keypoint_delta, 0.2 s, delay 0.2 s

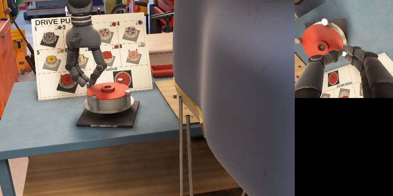R -201 415 1060, 1 100 0, -96 1 27, 5, tips 0 -15 176, 15 13 178, -15 13 178. Camera 534, -1 42 91, 100 2 0

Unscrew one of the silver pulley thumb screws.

R497499502492500487509500512t500500501i500499499m500499500
